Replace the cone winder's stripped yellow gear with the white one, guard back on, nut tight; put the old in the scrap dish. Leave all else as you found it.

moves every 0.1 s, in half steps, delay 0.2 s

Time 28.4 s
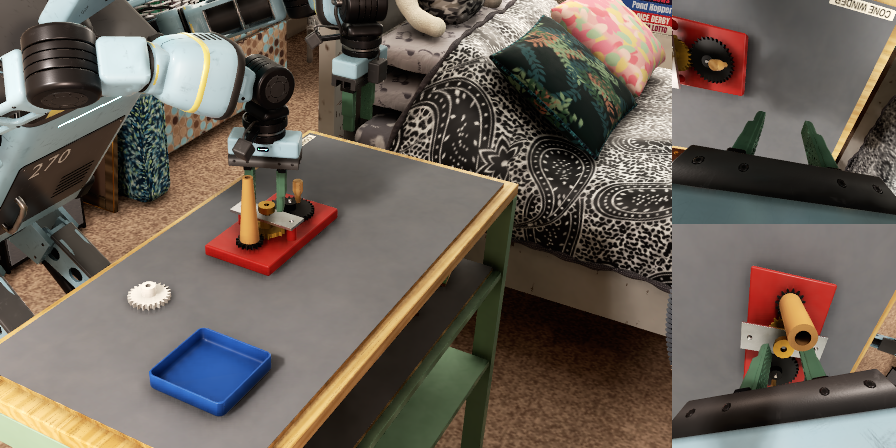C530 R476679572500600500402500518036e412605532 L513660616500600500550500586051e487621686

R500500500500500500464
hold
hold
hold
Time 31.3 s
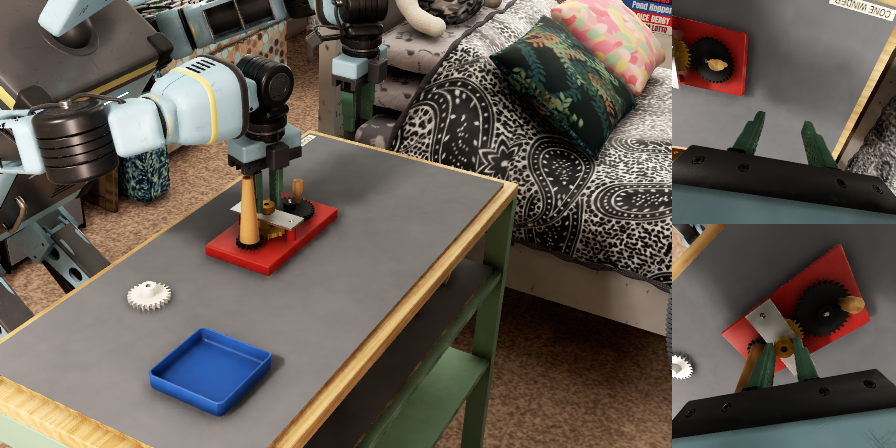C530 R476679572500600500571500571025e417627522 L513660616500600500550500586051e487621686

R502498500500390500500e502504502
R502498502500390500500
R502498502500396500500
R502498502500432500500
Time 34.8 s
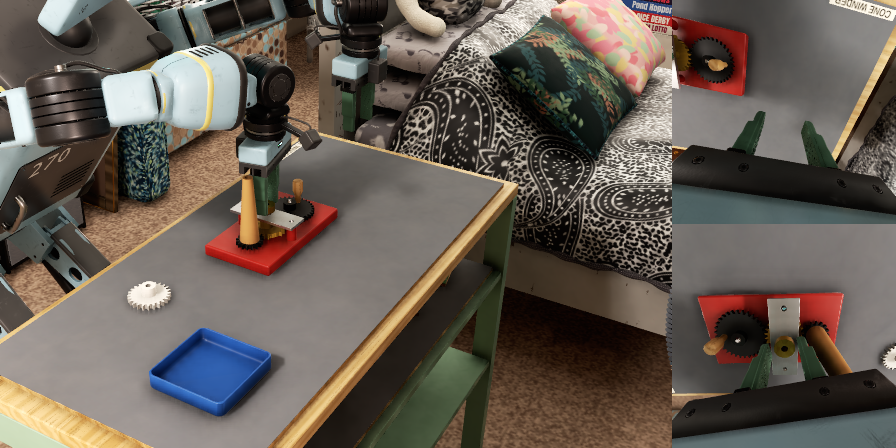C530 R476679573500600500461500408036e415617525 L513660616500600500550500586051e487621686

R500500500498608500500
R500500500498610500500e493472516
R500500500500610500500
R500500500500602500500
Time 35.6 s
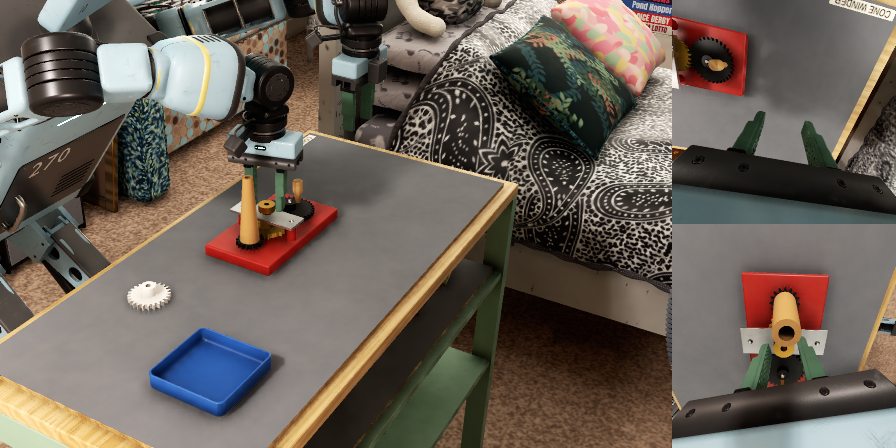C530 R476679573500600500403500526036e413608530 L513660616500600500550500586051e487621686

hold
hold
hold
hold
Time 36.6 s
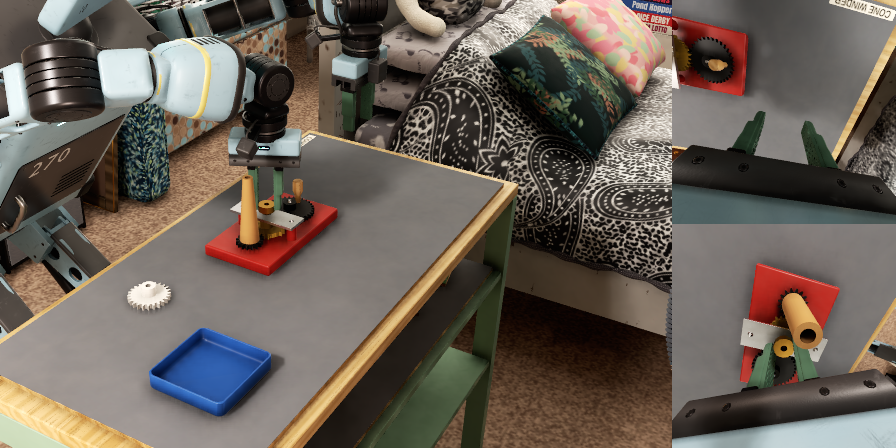C530 R476679573500600500400500492025e413610528 L513660616500600500550500586051e487621686

R500498500500390502500
R500498500500390502500
R500498500500390500500
R500498502502390500500e503516493
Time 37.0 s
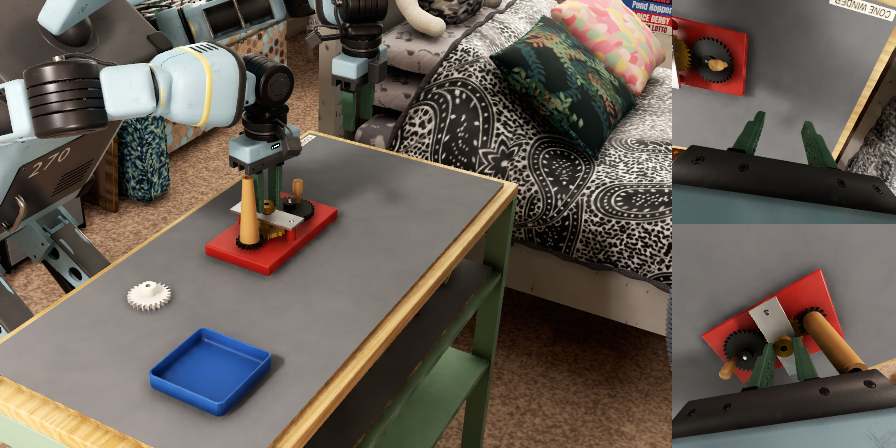C530 R476679573500600500439500421025e415615526 L513660616500600500550500586051e487621686

R500498502502390500500
R500498502502390500500
R500498502502390500500
R500498502502390500500
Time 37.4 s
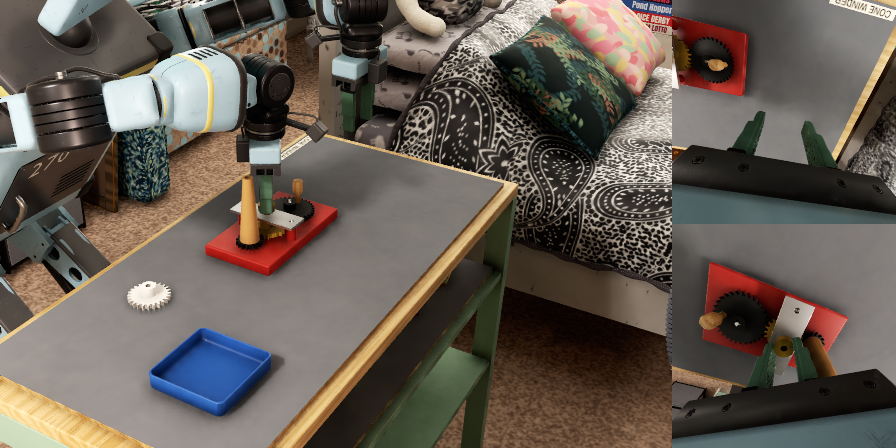C530 R476679572500600500518500402025e415619524 L513660616500600500550500586051e487621686

R500498502502390500500e503512497
R500498502502390500500
R500498502500390502500
R500498502500390502500
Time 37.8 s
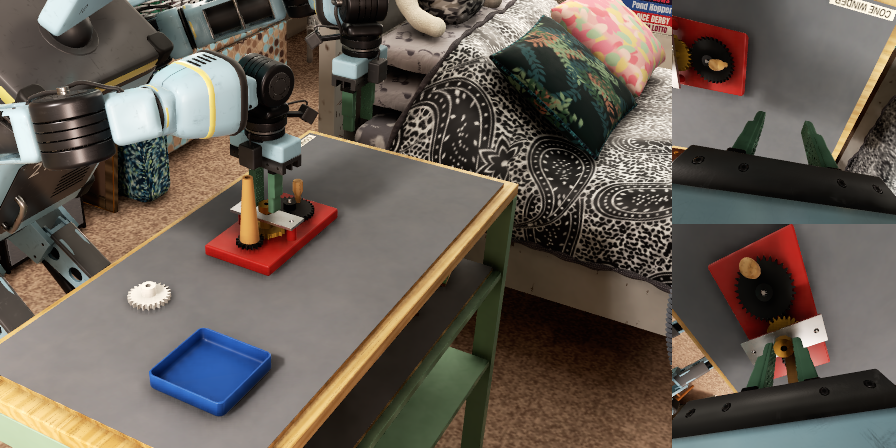C530 R476679572500600499585500448025e416623523 L513660616500600500550500586051e487621686

R500498502502390502500
R500498502502390502500e502508500
R500498502500390500500
R500498502500390500500
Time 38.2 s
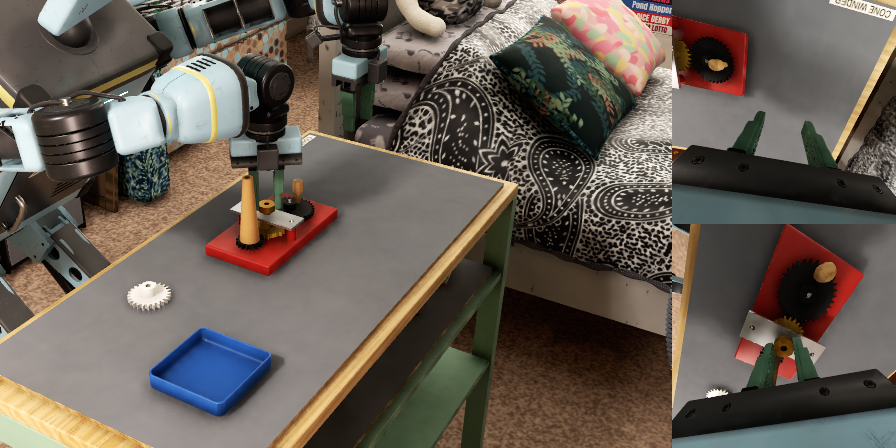C530 R476679572500600500596500528025e417627522 L513660616500600500550500586051e487621686

R500498502500390500500
R500498502500390500500
R500498502500390500500
R500498502500390500500e502504500
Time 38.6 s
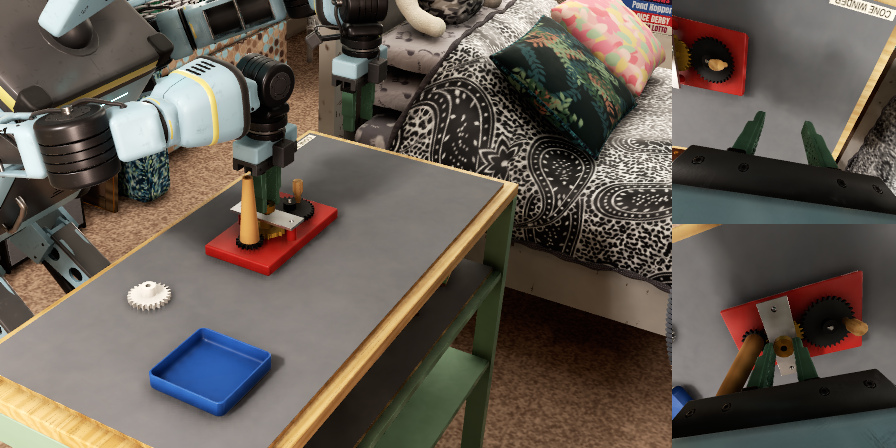C530 R476679572500600500543500590025e417630522 L513660616500600500550500586051e487621686

R500498502500398500500
R500498502500436500500
hold
R500498500500496500500
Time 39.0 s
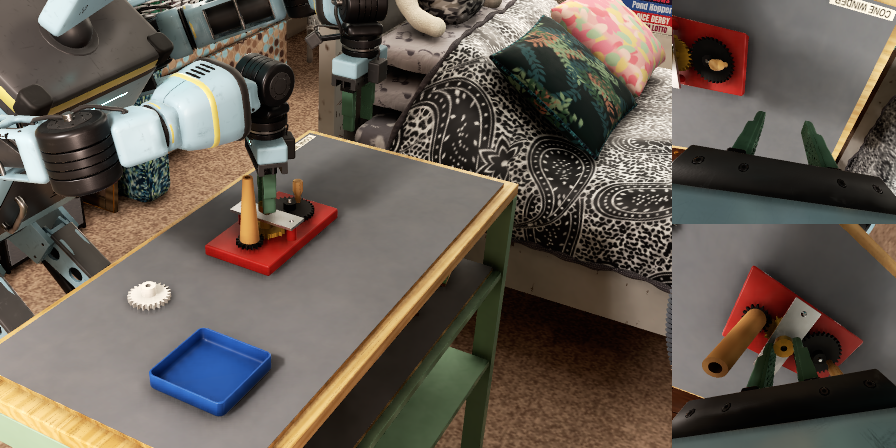C530 R476679572500600500464500593025e418631521 L513660616500600500550500586051e487621686

hold
hold
R500498502500502500511
R500498502500510500500
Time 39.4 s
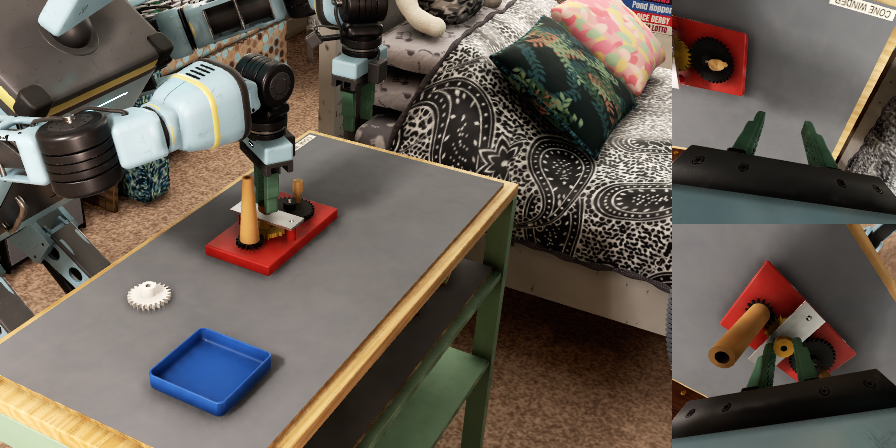C530 R476679572500600500455500589025e418632521 L513660616500600500550500586051e487621686

R500498500500548500500
R500500498500588500500
R500502498500606500500
R500502500500610500500e498488502
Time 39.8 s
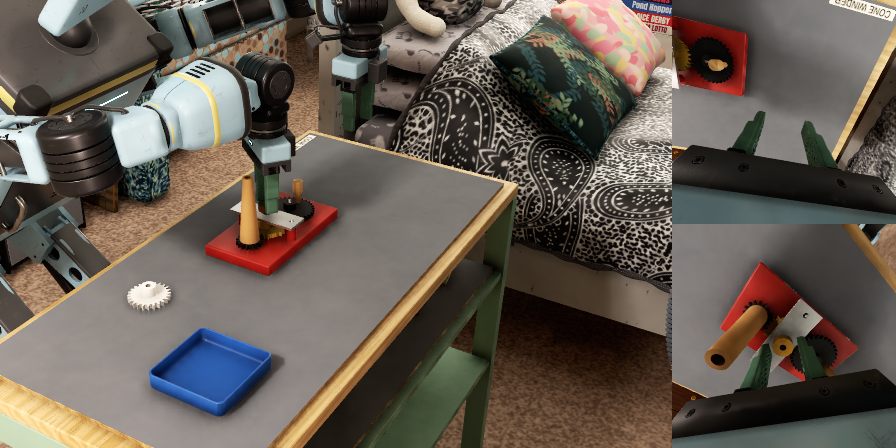C530 R476678573500600500470500595036e418631522 L513660616500600500550500586051e487621686

R500500500500610500500
R498500500500610500500
R498500500500610500500e496484501
R500500500500610500500
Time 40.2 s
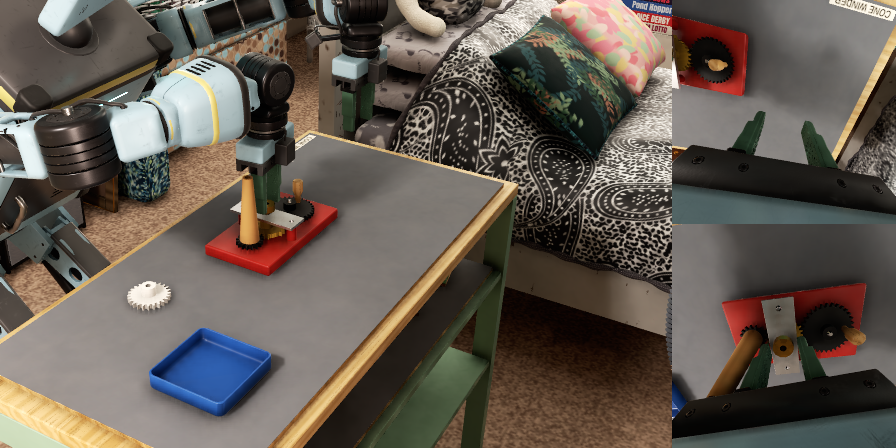C530 R476679573500600500549500587036e417629522 L513660616500600500550500586051e487621686

R500500500500610500500
R500502500500610500500
R500498500500608500500e497484503
R500500500500608500500
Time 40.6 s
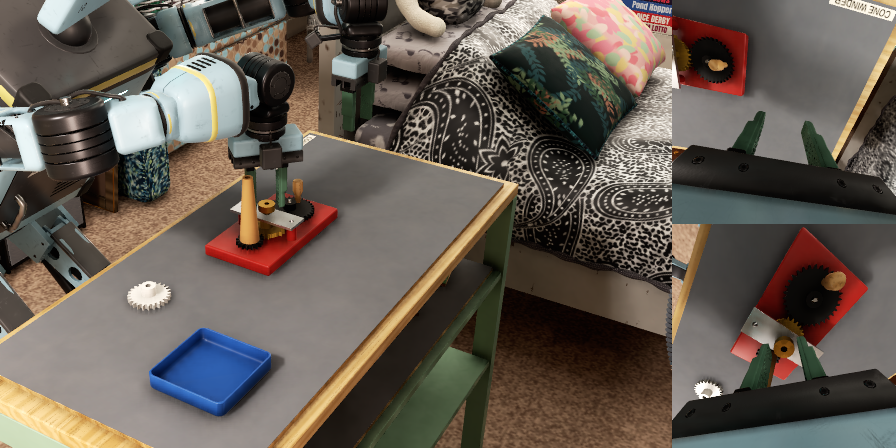C530 R476679573500600499598500521036e417626522 L513660616500600500550500586051e487621686

R500500500500610500500
R500500500500610500500
R500500500500610500500e495478505
R500500500500610500500
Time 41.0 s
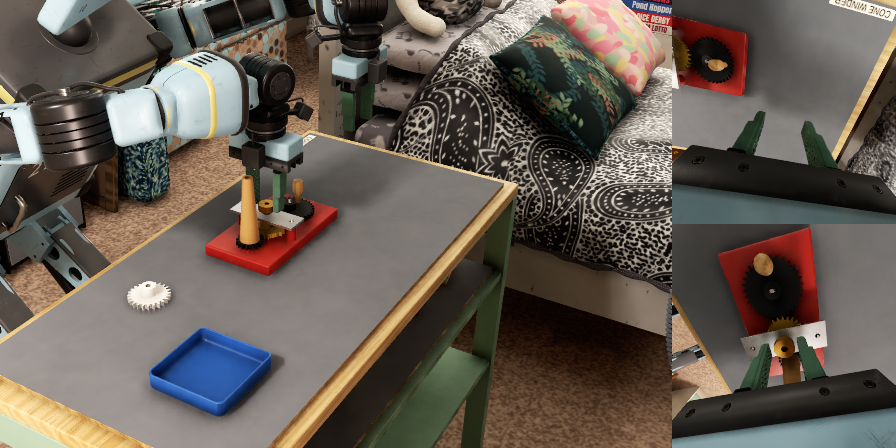C530 R476679573500600500582500442036e416623523 L513660616500600500550500586051e487621686

R500498500500610498500
R500500500500608500500
R500500500500610500500
R500500500498610500500e494474511
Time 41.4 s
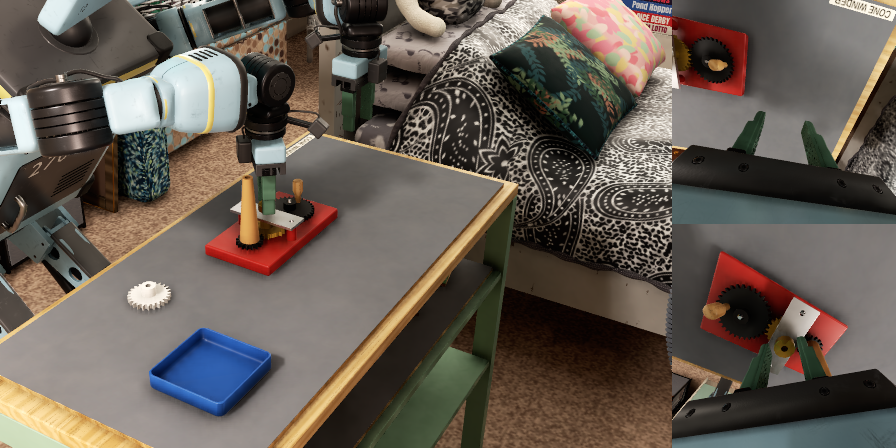C530 R476679573500600500512500401036e415619524 L513660616500600500550500586051e487621686

R500500500498610500500
R500500500500610500500
R500500500500608500500
R500500500500608500500
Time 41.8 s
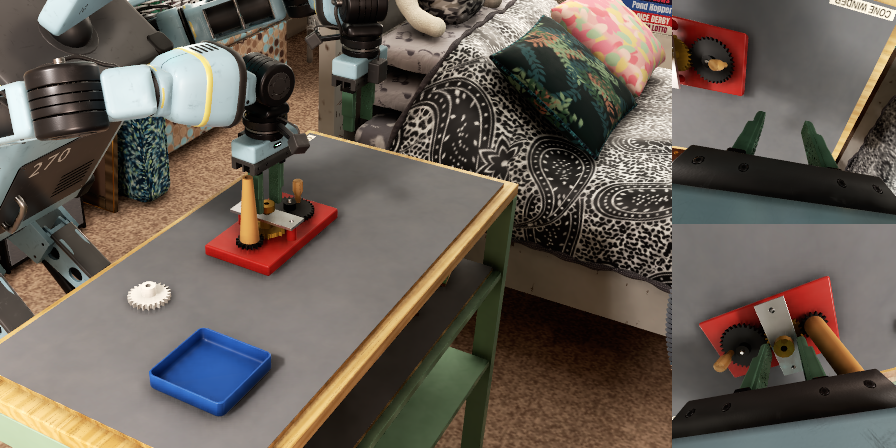C530 R476679573500600500434500425036e414614526 L513660616500600500550500586051e487621686

R500500500500610500500
R500498500500602500500
R500500500500562500500
R500500500500522500500e497490507
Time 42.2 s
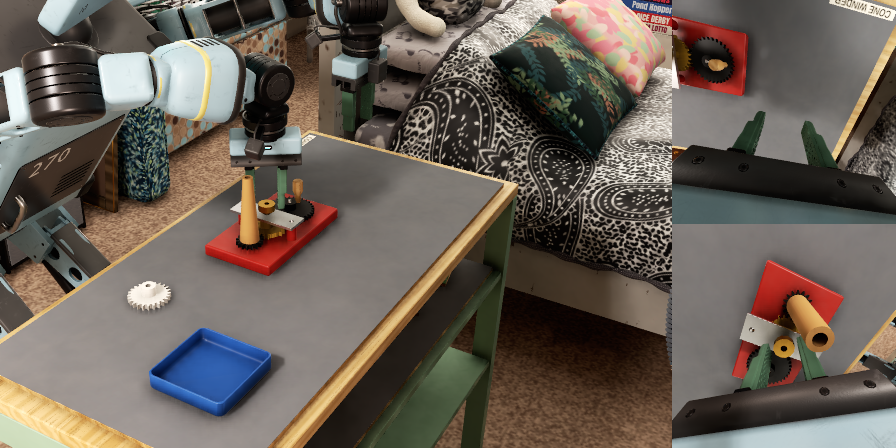C530 R476679573500600500400500499036e413610528 L513660616500600500550500586051e487621686

hold
R500500500500500500464
hold
hold
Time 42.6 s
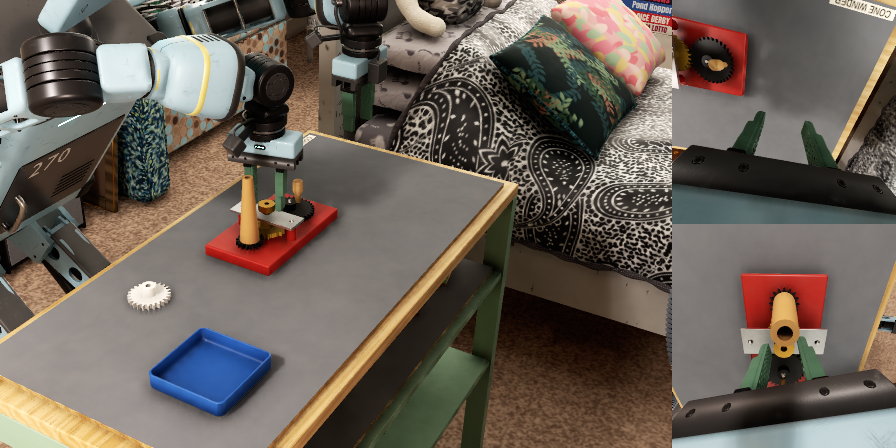C530 R476679573500600500404500527036e413608530 L513660616500600500550500586051e487621686

hold
hold
hold
R500500500500452500500
R500500500500406500500
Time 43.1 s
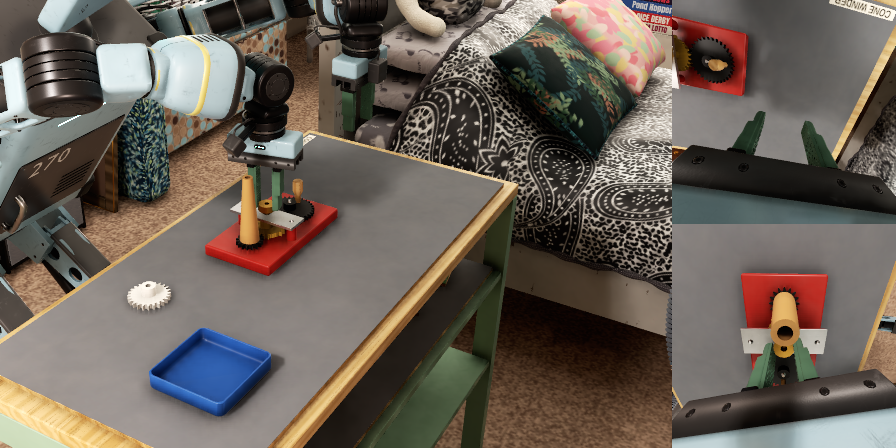C530 R476679573500600500404500527025e413608530 L513660616500600500550500586051e487621686

R500500500500392500500
R500500500500390500500
R500500500500390500500
R500500500500390500500e507520492
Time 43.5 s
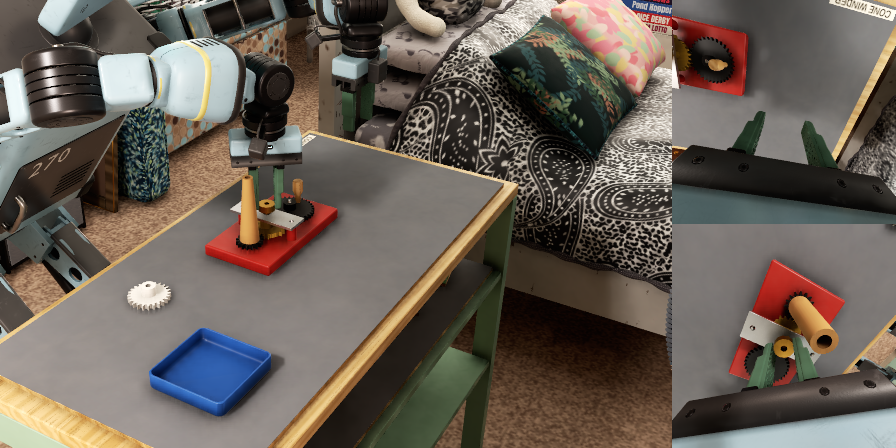C530 R476679573500600500404500472025e414612527 L513660616500600500550500586051e487621686

R500500502500390500500
R500500502500390500500
R500500502500390500500
R500498502500390500500e503514495
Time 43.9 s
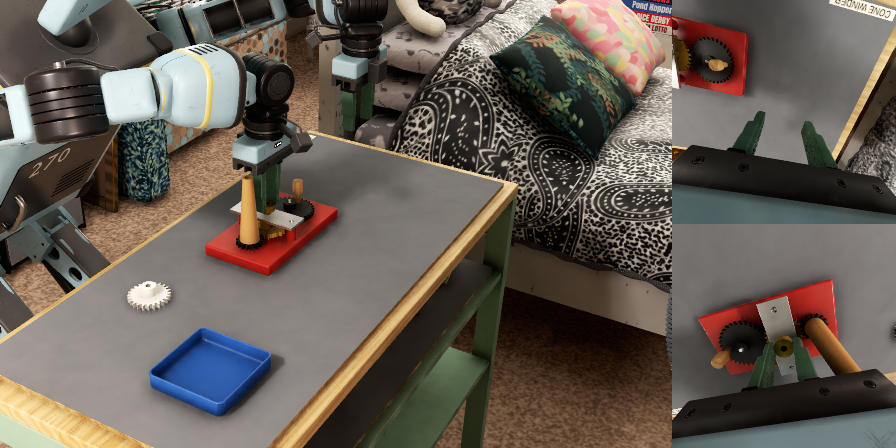C530 R476679572500600500457500410025e415617525 L513660616500600500550500586051e487621686

R500498502500390500500
R500498502500390500500
R500498502500390502500
R500498502500390500500e502510498
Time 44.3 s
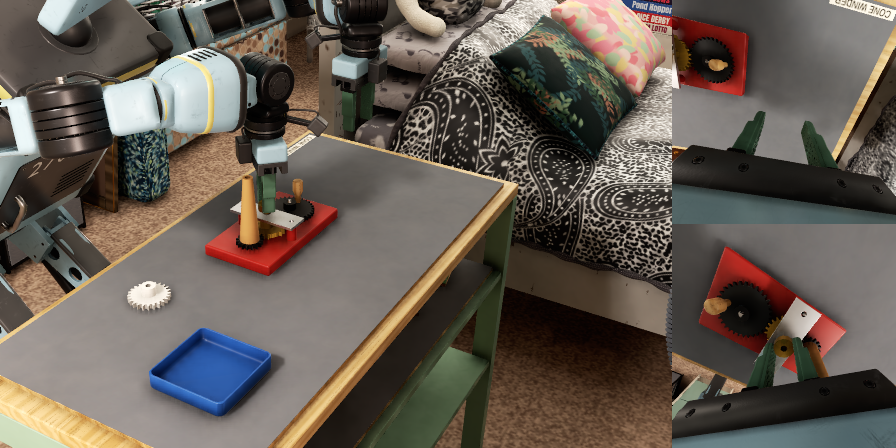C530 R476679572500600500538500408025e416621523 L513660616500600500550500586051e487621686

R500498502500390500500
R500498502500390502500
R500498502502390500500
R500498502502390500500
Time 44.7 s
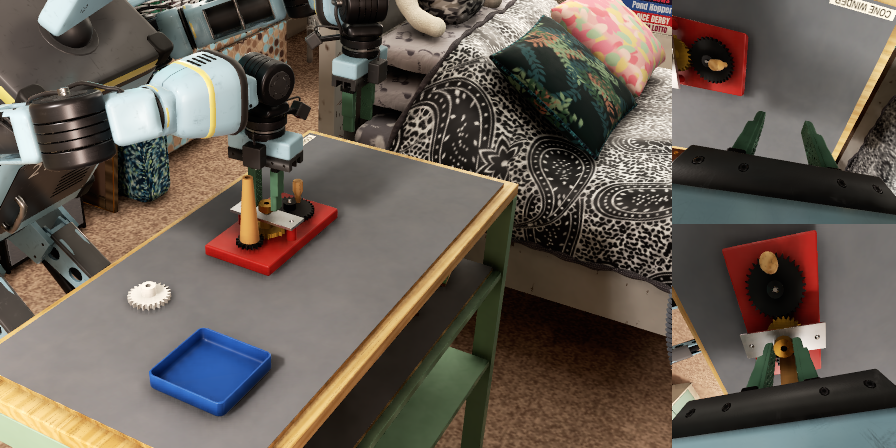C530 R476679572500600499594500467025e416624523 L513660616500600500550500586051e487621686

R500498502500390502500
R500498502500390500500e502508500
R500498502500390500500
R500498502500390502500
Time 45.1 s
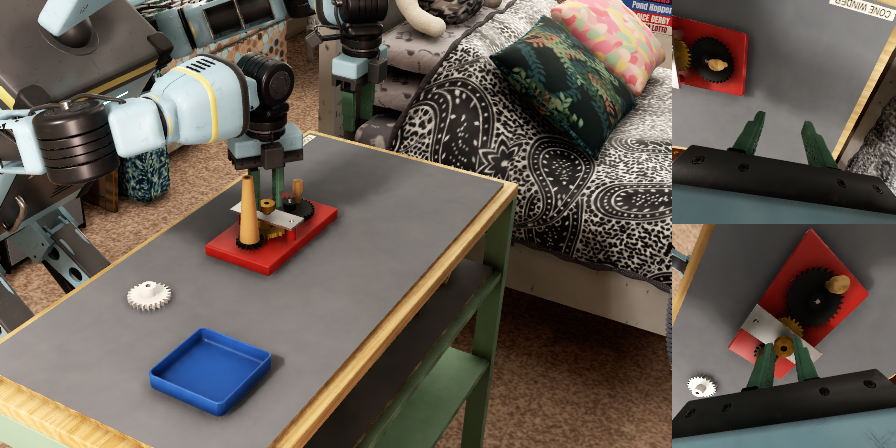C530 R476679572500600499588500548025e417628522 L513660616500600500550500586051e487621686

R500498502500390502500
R500498502500390500500e502508500
R500498502500390500500
R500498502500398500500
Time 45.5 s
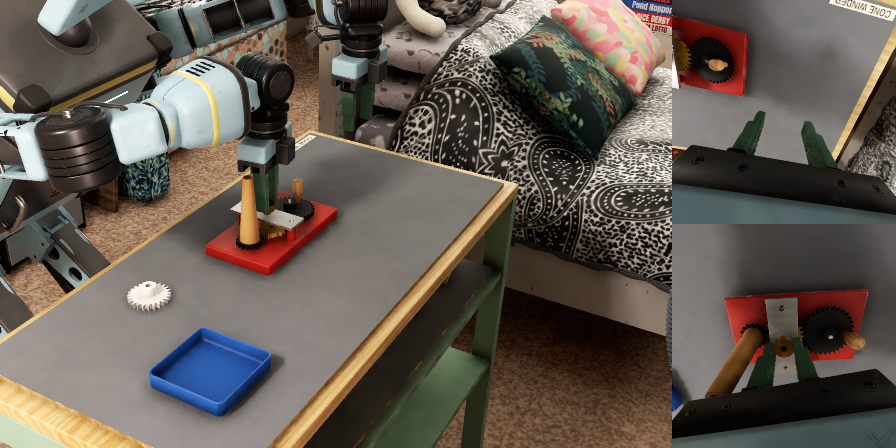C530 R476679572500600500524500597025e418631522 L513660616500600500550500586051e487621686

R500498502500436500500
hold
R500498502500496500500
hold
